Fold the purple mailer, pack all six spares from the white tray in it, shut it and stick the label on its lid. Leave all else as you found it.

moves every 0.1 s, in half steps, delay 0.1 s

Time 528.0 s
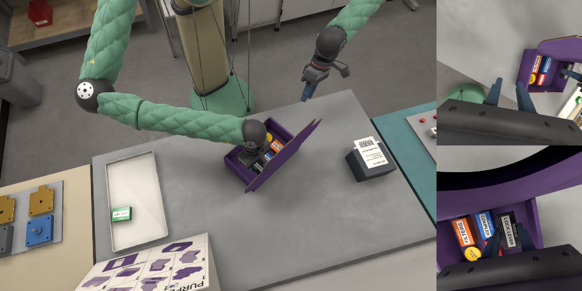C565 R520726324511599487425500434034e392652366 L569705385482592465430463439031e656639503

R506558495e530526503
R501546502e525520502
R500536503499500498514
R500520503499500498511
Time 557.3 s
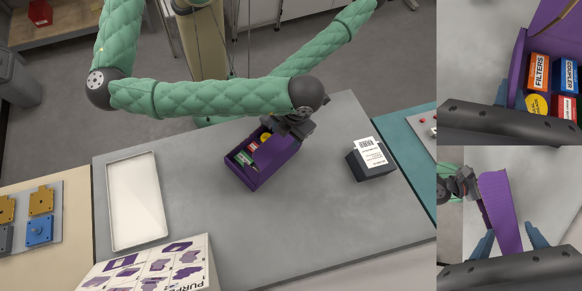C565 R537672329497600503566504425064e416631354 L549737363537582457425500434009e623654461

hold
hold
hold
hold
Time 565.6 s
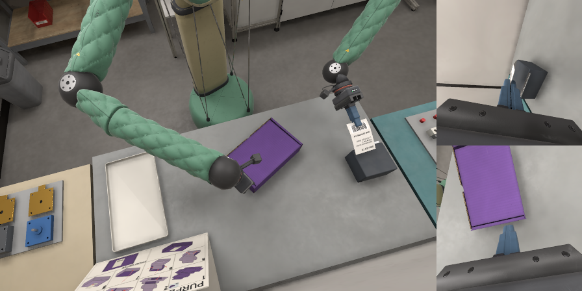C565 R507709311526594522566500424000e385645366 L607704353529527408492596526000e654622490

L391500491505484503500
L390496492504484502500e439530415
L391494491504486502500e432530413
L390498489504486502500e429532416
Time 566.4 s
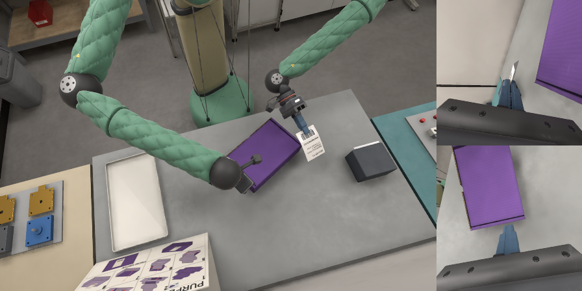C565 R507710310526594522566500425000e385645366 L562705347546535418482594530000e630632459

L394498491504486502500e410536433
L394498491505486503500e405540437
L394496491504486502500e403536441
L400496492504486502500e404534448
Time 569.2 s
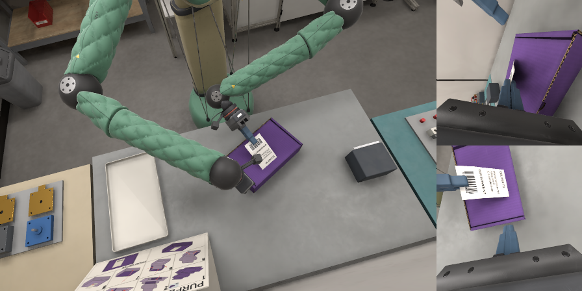C565 R507710310526594522566500425000e385645365 L518713343560542432473591532000e592649437

R517500520 L494522508e483518499
R537508537 L495520510
R560514554 L497516508
R574518563e553524491 L500510506
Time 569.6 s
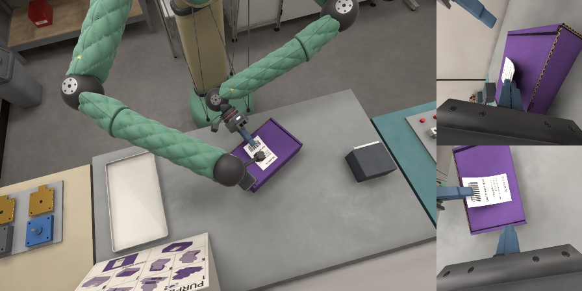C565 R511711314526594522566500425000e387646365 L517718344560542432473591532000e591652437

R579524569e559526491 L498504504
R567524561e553526494 L500498503
R548528546
R525530526
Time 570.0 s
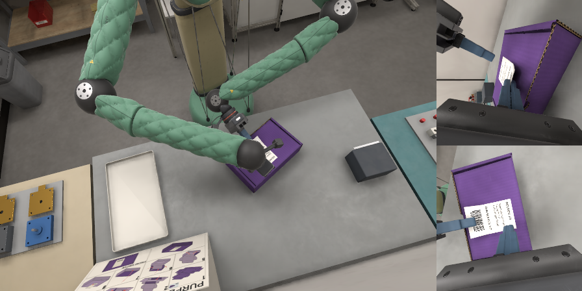C565 R526716326526594522566500425000e395650364 L517720345560542432473591532000e590653437

R513530515
R508526509 L498496501500500500514
R505514506 L500492503500500500513
L498488504
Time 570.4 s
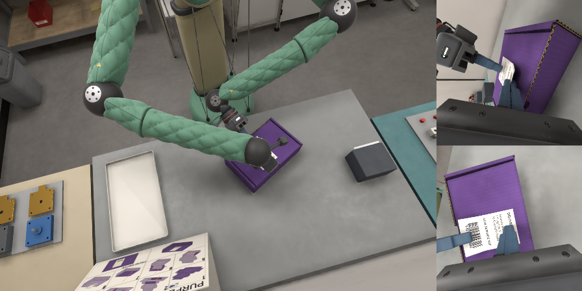C565 R530722330526594522566500424000e398654364 L517720345560542432473591532000e590653437

L492488515
L483492526
L472494535
R502502506 L467490544500500500540e486508496
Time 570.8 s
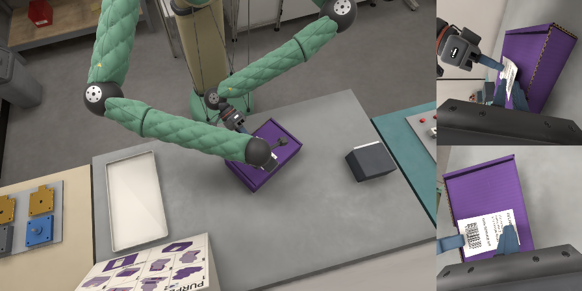C565 R530723330526594522565500424000e399654364 L515718347560542432473591532013e590653437

R499488508 L481472564503500503540e510498505
R493476517 L507454581507500508540e545488519
R479472531 L551446580512500511526e580482537
R467482544 L586450574516498512500e604476553
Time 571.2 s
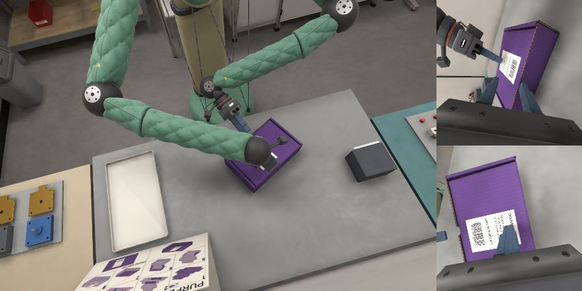C565 R529721331526594522566500425000e398653364 L512714359558545433470589534053e593653439

R471500536 L606450567515498514500e616470566
R485518519 L605454565515500514500e611470573
R495524507 L606456564517500514500e609466580
R498520501 L603456561517498514500e605466584
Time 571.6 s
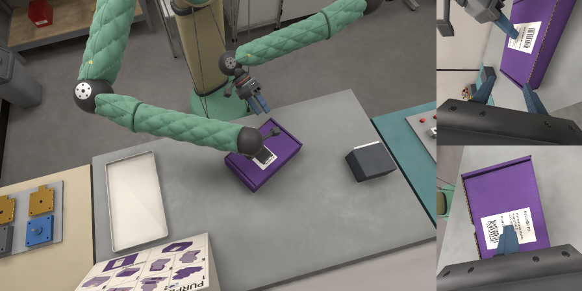C565 R524721337526594522566500425000e391652366 L531704373553557438462582543060e616647451

L593460555513498512500e587468578
R497502503 L575466546511500509500
R495488507 L550476533508500506500
R488474513 L528484520507498505500
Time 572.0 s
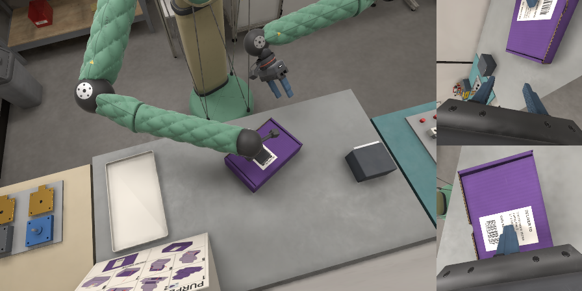C565 R524723337526594522566500424000e391653367 L550696384548568444455573551060e635640468

R475470527 L515490511
R464482541 L505494506500500500500
R472504538
R487518522
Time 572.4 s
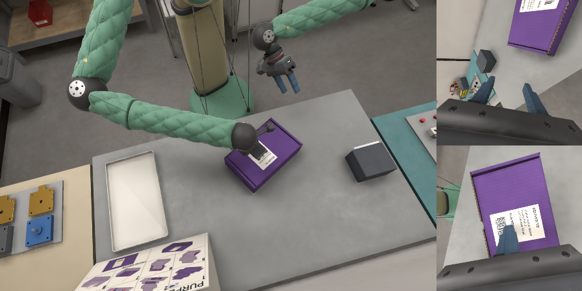C565 R519719342526594522565500424000e385651368 L553695386547571447454571553060e639638472

R498522507
R501518502
hold
hold
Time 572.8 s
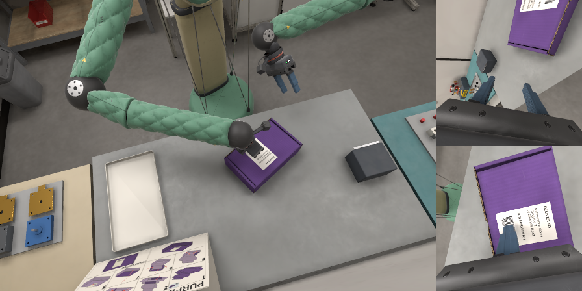C565 R518723344526594522566500425000e384653369 L554695387547570447454571553060e639638472

hold
hold
hold
R497476503
R490448495500500500540
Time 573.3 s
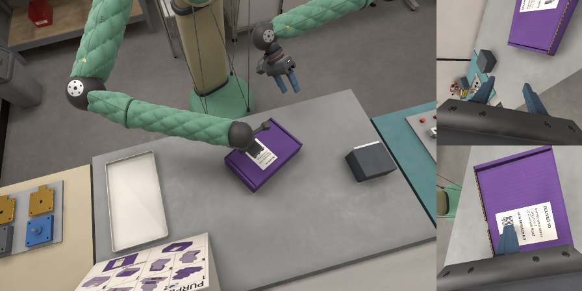C565 R518723344526594522566500425000e383653369 L554695387547570447454571553060e639638472

R467428471500500500540 L500496503
R439428445500500500540e470458497
R421434428500500500540
R414438419500500500528
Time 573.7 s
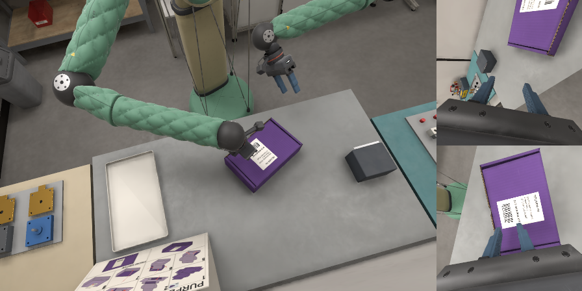C565 R509710336526594522566500424042e378646369 L554695386547570447454571553060e639638472

R415446420
R416448422
R429454434
R444464448e495480497
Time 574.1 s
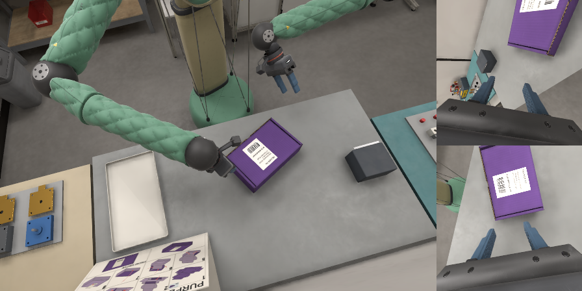C565 R491699319526594522566500424059e368638371 L554695386547570447454571553060e639638472

R461472465
R474480480
R486488491
hold
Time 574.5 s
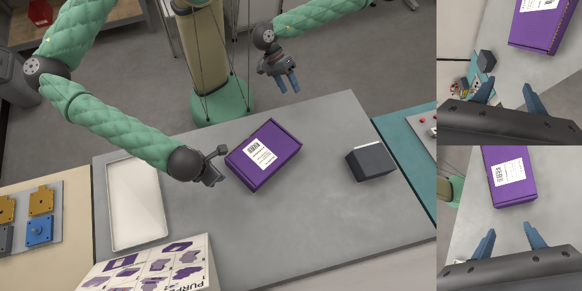C565 R483695312526594523566500425059e364634372 L554695387547570447454571553060e639639472

hold
hold
hold
hold
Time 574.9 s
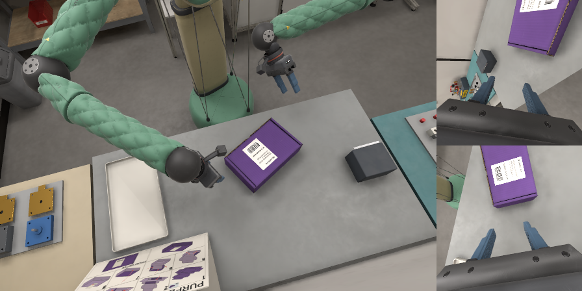C565 R483695312526594522566500425059e364634372 L554695386547570447454571553060e639639472

hold
hold
hold
hold
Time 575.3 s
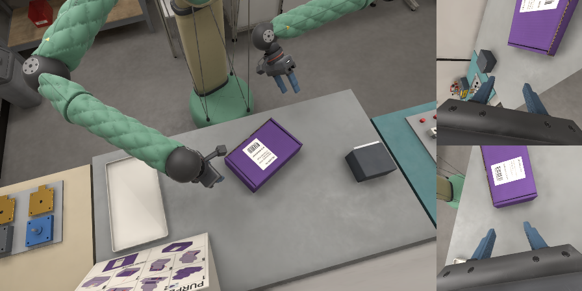C565 R483695312526594522566500425059e364634372 L554695386547570447454571553060e639639472

done
